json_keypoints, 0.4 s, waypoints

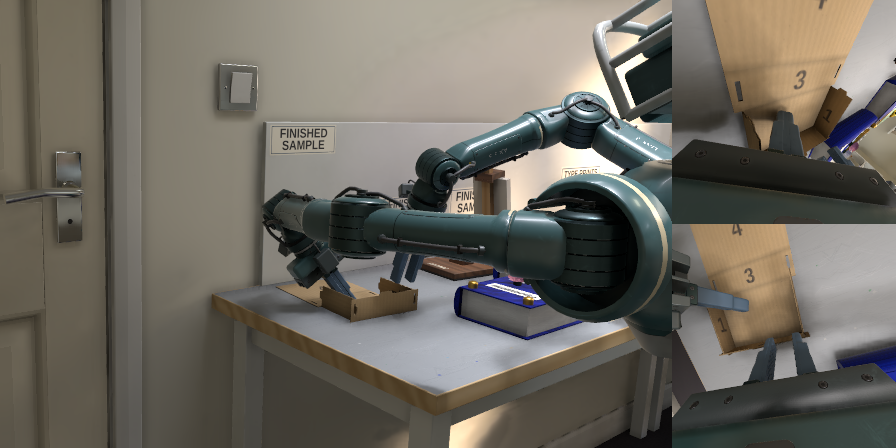R 486 77 72, 28 3 -96, -10 -99 -6, 24. L 565 139 16, -32 -52 -79, -17 -79 59, 0. Base. Camera -401 1024 404, 74 -65 -19, -65 -76 5
{"right": {"points": [453.0, 73.7, 187.1, 488.6, 99.2, 73.2, 484.1, 55.6, 70.5]}, "left": {"points": [603.1, 201.6, 111.3, 563.0, 131.1, 22.3, 566.5, 146.9, 10.5]}, "base": [0.0, 0.0, 0.000]}

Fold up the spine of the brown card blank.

{"right": {"points": [463.6, 55.0, 177.4, 506.2, 71.8, 64.3, 501.1, 28.1, 64.5]}, "left": {"points": [603.1, 201.0, 103.4, 562.6, 132.0, 13.3, 566.1, 148.4, 1.6]}, "base": [0.0, -0.1, 0.000]}
